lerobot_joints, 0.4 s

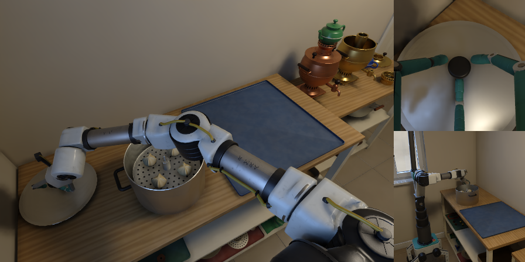R joints 91 -9 -104 47 -104 40 -28, 741 304 60, 55 39 -74, 20 -92 -33, 41, tips 0 -28 200, 24 14 200, -22 13 199. Torso joints 325. Base. Camera 64 70 799, 61 -33 -72, -51 -86 -4
{"j1.pos": 90.7, "j2.pos": -9.1, "j3.pos": -104.0, "j4.pos": 47.3, "j5.pos": -104.0, "j6.pos": 40.1, "j7.pos": -28.0, "grip.pos": 24, "thumb_x.pos": 0.0, "thumb_y.pos": -28.2, "thumb_z.pos": 199.8, "index_x.pos": 24.1, "index_y.pos": 14.2, "index_z.pos": 199.6, "middle_x.pos": -21.7, "middle_y.pos": 12.8, "middle_z.pos": 198.8, "t1.pos": 325.0, "forward.pos": 0.0, "left.pos": 0.0, "turn_left.pos": 0.0}

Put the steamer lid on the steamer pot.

{"j1.pos": 90.6, "j2.pos": -9.1, "j3.pos": -104.0, "j4.pos": 47.2, "j5.pos": -104.1, "j6.pos": 40.0, "j7.pos": -28.0, "grip.pos": 17, "thumb_x.pos": 0.0, "thumb_y.pos": -21.0, "thumb_z.pos": 199.8, "index_x.pos": 18.5, "index_y.pos": 10.8, "index_z.pos": 199.6, "middle_x.pos": -18.8, "middle_y.pos": 10.6, "middle_z.pos": 199.7, "t1.pos": 324.9, "forward.pos": 0.0, "left.pos": 0.0, "turn_left.pos": 0.0}
